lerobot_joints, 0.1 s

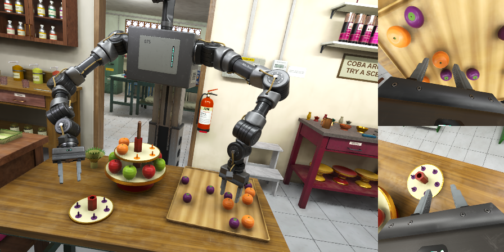R joints 44 29 -74 77 -25 -21 -121, 607 -117 97, 48 46 -74, 69 -72 0, 47. L joints 69 58 -121 90 -41 -11 -86, 395 476 66, 0 0 -100, -44 -90 0, 59. Torso joints 877. Base. Camera 1208 440 578, -94 -20 -29, -25 96 13
{"right_j1.pos": 43.7, "right_j2.pos": 28.7, "right_j3.pos": -73.6, "right_j4.pos": 77.0, "right_j5.pos": -24.8, "right_j6.pos": -21.3, "right_j7.pos": -120.9, "right_grip.pos": 42, "left_j1.pos": 68.8, "left_j2.pos": 58.3, "left_j3.pos": -120.5, "left_j4.pos": 90.1, "left_j5.pos": -41.2, "left_j6.pos": -11.1, "left_j7.pos": -86.4, "left_grip.pos": 54, "t1.pos": 877.3, "forward.pos": 0.0, "left.pos": 0.0, "turn_left.pos": 0.0}

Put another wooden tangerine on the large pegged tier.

{"right_j1.pos": 43.7, "right_j2.pos": 28.7, "right_j3.pos": -73.6, "right_j4.pos": 77.0, "right_j5.pos": -24.8, "right_j6.pos": -21.3, "right_j7.pos": -120.8, "right_grip.pos": 42, "left_j1.pos": 68.0, "left_j2.pos": 57.7, "left_j3.pos": -120.5, "left_j4.pos": 89.2, "left_j5.pos": -40.5, "left_j6.pos": -11.0, "left_j7.pos": -86.6, "left_grip.pos": 54, "t1.pos": 877.1, "forward.pos": -0.2, "left.pos": 0.0, "turn_left.pos": 0.0}
